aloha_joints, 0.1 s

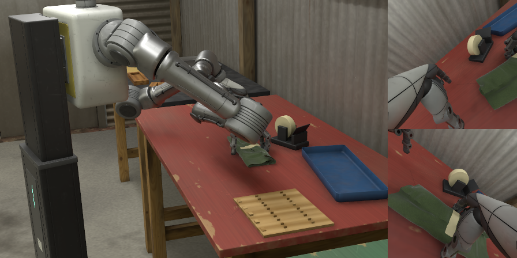R joints 41 43 -77 122 11 -95 105, 537 -145 14, 2 -1 -100, 95 -32 2, 95, tips 10 -4 134, 25 105 136, 6 109 135, -12 108 131. L joints 30 15 -36 108 15 -86 29, 625 57 74, 0 0 -100, -93 36 0, 65, tips 10 5 133, 16 -107 136, 7 -47 80, -11 -44 71. Torso joints 750. Base. Camera -512 -1651 680, 46 83 -31, 87 -50 -4
[0.517, 0.269, -0.621, 1.886, 0.259, -1.507, 0.508, 0.63, 0.010, 0.005, 0.133, 0.016, -0.107, 0.136, 0.007, -0.047, 0.080, -0.011, -0.044, 0.071, 0.711, 0.747, -1.347, 2.122, 0.185, -1.657, 1.827, 0.92, 0.010, -0.004, 0.134, 0.025, 0.105, 0.136, 0.006, 0.109, 0.135, -0.012, 0.108, 0.131, 0.750, 0.000, 0.000, 0.000]

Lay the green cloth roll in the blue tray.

[0.518, 0.269, -0.621, 1.886, 0.260, -1.507, 0.508, 0.63, 0.009, 0.005, 0.133, 0.016, -0.107, 0.135, 0.007, -0.047, 0.080, -0.011, -0.043, 0.071, 0.711, 0.747, -1.347, 2.118, 0.185, -1.653, 1.826, 0.83, 0.011, 0.002, 0.134, 0.025, 0.103, 0.135, 0.006, 0.105, 0.135, -0.012, 0.103, 0.131, 0.750, 0.000, 0.000, 0.000]
